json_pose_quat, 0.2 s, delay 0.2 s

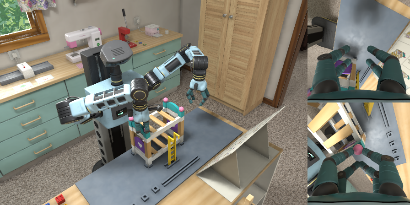R 429 -132 245, -12 6 -99, 85 -50 -14, 15, tips 19 -17 130, 19 14 130, -19 7 131, -19 -3 131. L 416 257 200, 0 0 -100, 94 34 0, 38, tips 18 27 131, 19 -27 131, -19 -27 131, -19 27 131. Base. Camera 1069 -591 923, -63 53 -57, 66 75 -4
{"right": {"position": [0.429, -0.132, 0.245], "rotation": [0.057, -0.866, -0.495, 0.038], "gripper": 0.015, "thumb": [0.019, -0.017, 0.130], "index": [0.019, 0.014, 0.130], "middle": [-0.019, 0.007, 0.131], "ring": [-0.019, -0.003, 0.131]}, "left": {"position": [0.416, 0.257, 0.200], "rotation": [0.001, 0.576, 0.818, -0.001], "gripper": 0.038, "thumb": [0.018, 0.027, 0.131], "index": [0.019, -0.027, 0.131], "middle": [-0.019, -0.027, 0.131], "ring": [-0.019, 0.027, 0.131]}, "base": [0.000, 0.000, 0.000]}

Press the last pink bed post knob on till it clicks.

{"right": {"position": [0.430, -0.132, 0.251], "rotation": [0.056, -0.866, -0.495, 0.041], "gripper": 0.028, "thumb": [0.019, -0.026, 0.130], "index": [0.019, 0.023, 0.130], "middle": [-0.019, 0.018, 0.131], "ring": [-0.019, -0.014, 0.131]}, "left": {"position": [0.416, 0.257, 0.269], "gripper": 0.039, "thumb": [0.018, 0.028, 0.131], "index": [0.019, -0.028, 0.131]}}
